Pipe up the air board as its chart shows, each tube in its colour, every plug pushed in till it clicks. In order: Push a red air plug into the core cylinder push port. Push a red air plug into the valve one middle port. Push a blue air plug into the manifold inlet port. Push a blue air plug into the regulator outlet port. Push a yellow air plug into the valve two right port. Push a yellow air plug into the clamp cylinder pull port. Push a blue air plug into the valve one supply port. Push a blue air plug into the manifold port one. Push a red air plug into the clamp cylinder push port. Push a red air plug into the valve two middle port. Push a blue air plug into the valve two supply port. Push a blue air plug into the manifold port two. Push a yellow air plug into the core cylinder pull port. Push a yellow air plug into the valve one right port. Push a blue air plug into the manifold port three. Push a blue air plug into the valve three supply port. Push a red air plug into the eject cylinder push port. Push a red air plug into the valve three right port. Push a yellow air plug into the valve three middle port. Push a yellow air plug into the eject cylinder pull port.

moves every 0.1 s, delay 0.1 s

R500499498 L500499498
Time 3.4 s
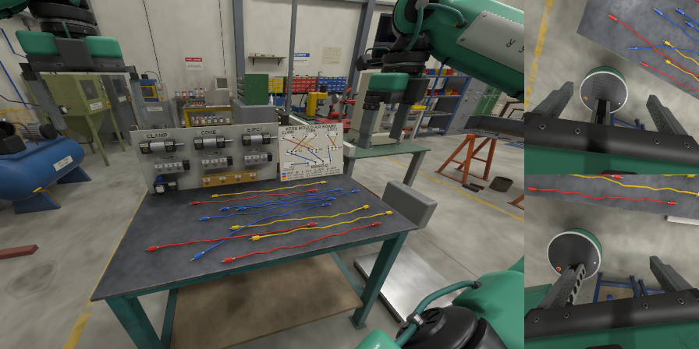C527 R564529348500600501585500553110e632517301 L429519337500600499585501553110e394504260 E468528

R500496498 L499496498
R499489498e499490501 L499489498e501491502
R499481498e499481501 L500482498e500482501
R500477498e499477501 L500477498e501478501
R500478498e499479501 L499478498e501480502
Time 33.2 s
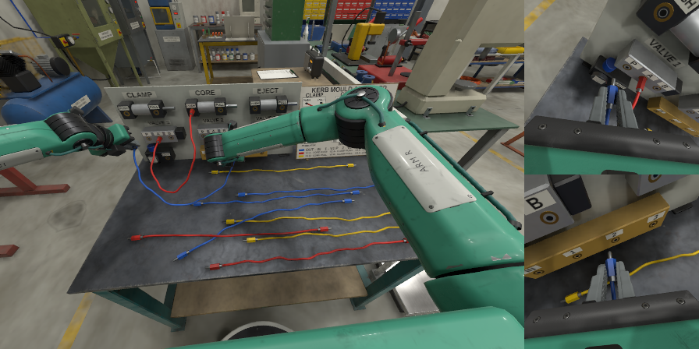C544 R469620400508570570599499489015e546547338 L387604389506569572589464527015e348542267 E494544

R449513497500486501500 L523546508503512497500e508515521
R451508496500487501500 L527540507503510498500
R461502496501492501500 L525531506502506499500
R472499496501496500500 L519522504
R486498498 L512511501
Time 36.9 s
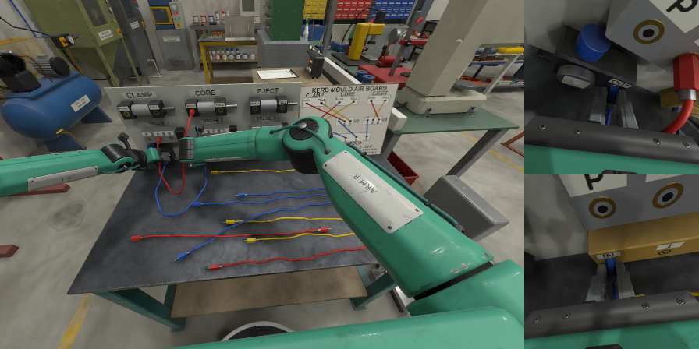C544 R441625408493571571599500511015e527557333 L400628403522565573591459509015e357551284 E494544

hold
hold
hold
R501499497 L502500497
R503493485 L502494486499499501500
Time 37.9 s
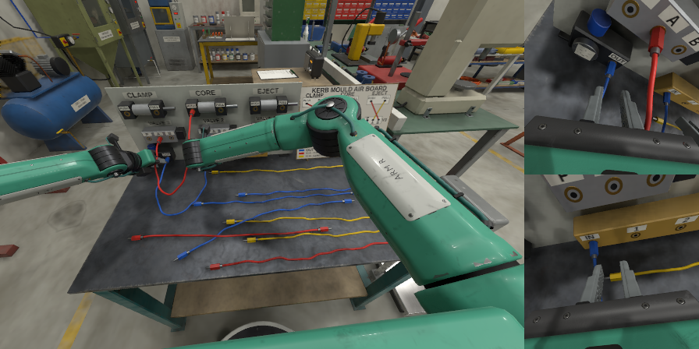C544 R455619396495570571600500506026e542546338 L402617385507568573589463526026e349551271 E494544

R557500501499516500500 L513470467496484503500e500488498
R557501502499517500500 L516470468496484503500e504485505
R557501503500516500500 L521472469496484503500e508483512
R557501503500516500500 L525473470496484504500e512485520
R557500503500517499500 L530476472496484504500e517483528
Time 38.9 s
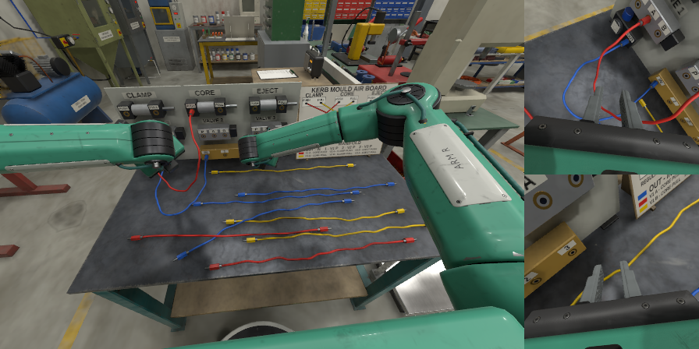C544 R516621399536570561586501448026e576542338 L431594358459575551560480578026e369534296 E494544

R555501502500516499500 L545502499496484503500e560486545
R555501501500516499500 L544507505496484503500e567476539
R555500502500516500500 L539512512496484504500e567480533
R555499503500516500500 L535516518496484503500e565489527
R554500503500516500500 L529520523496484502500e558505524
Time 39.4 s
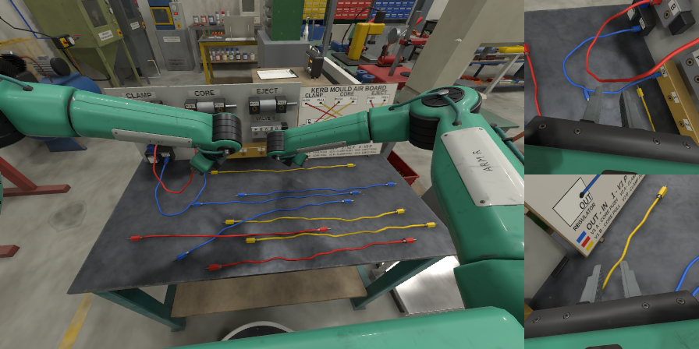C544 R546621401553570547566500425026e591543335 L453599363441575530534489594026e403525316 E494544

R553500503500516500500 L524522526496485503500e552519522
R552500505500517499500 L518524529496485503500
R551500505500516499500 L515525531497485502500
R551500507500516500500 L511526532497485502500
R551500509500516500500 L508525533497485503500
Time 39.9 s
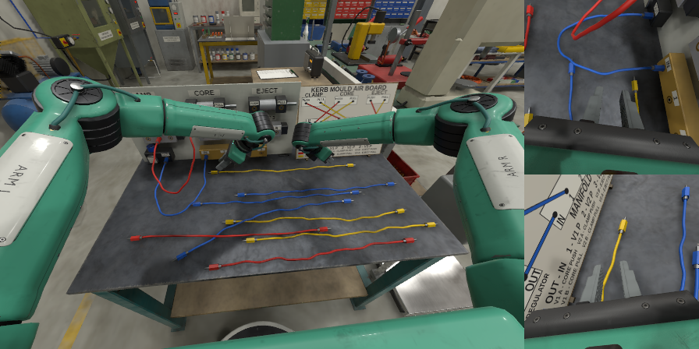C544 R575622404565571528540500408026e602545331 L463612379431573505504497600026e429540325 E494544

R549500510500515500500 L506525533498488502500
R544500510500514500500 L504524531499493501500
R535499508500512499500 L501519525499497501500
R525499506500508499500 L499513519
R513499502500504500500 L498507510
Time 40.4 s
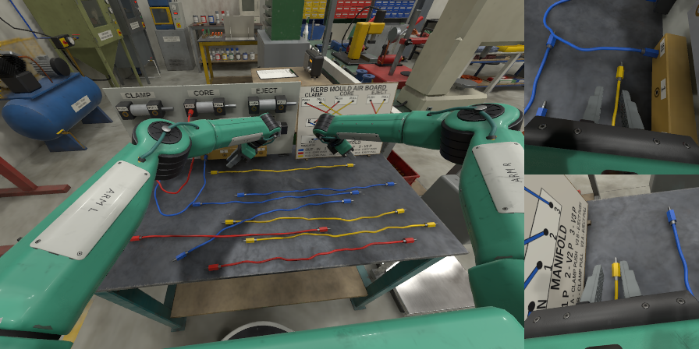C544 R597623409570571511517499401026e605549329 L466624395430570492490501599026e452558326 E494544

hold
hold
hold
hold
hold
R498498499 L498500498
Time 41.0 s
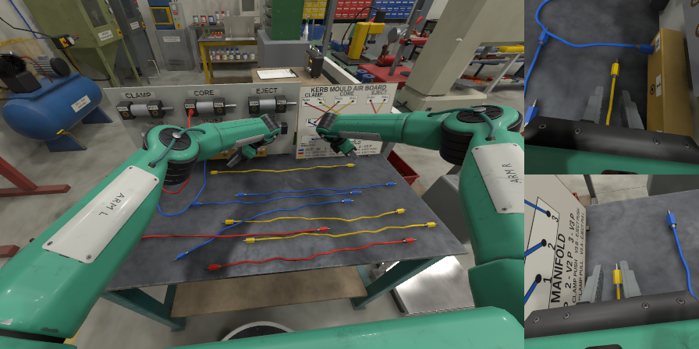C544 R599623409570571511516500401026e606549329 L466624396429570493491500600026e453558326 E494544

R497498498 L497500497
R497498498
hold
hold
hold
R499512496501499499500
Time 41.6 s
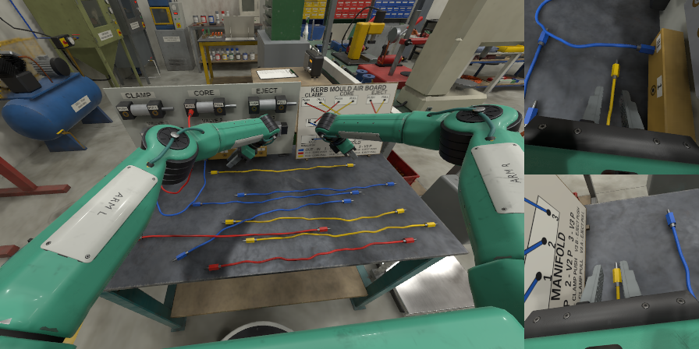C544 R598623409570571511516500401026e605549329 L465625395429570493491500600026e452558326 E494544

R499525494501498499500
R500526496
R500520498500499500500
R499513499
R499508498
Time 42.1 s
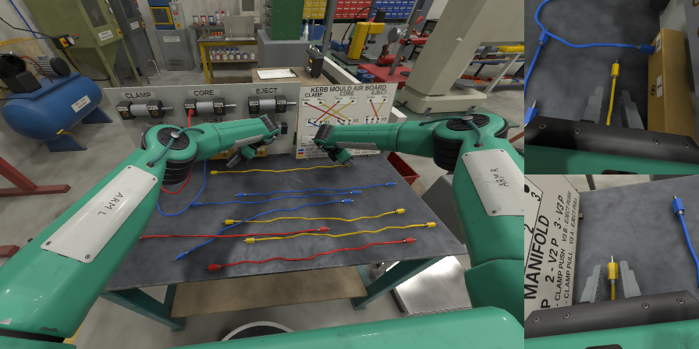C544 R598635408570570513518500402026e605555330 L465625395429570493491500600026e452558326 E494544

hold
hold
R499499499500500500474
hold
hold
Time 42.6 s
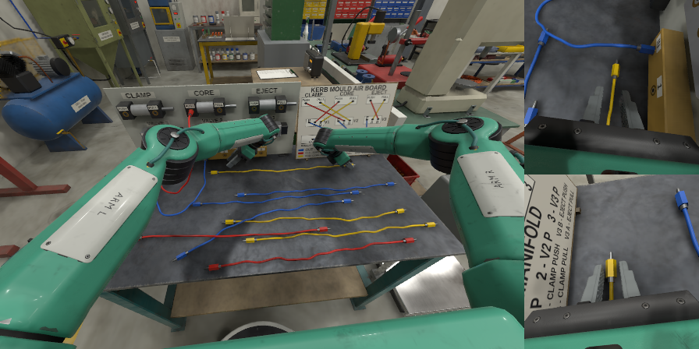C544 R598636408570570513518500402015e604555330 L465625396429570493491500600026e452558326 E494544

hold
R501497498
R505489495
R511478492
R520472491500503500500 L499498498
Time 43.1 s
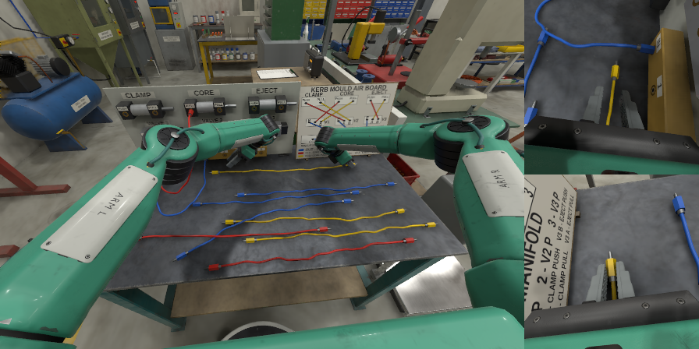C544 R600632406570570513518500402015e608552328 L465625395429570493491500600026e452558326 E494544

R527474491500505500500
R527483495500506500500
R523492499500507500500
R513496500
hold
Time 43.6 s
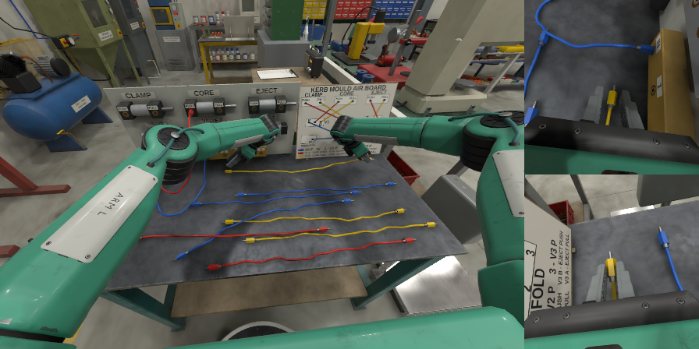C544 R613625405570571506508500400015e614549325 L465625396429570493491500600026e452558326 E494544

R499498499
hold
L498500498501501500500
L498506500501505500500
L497511502500509499500
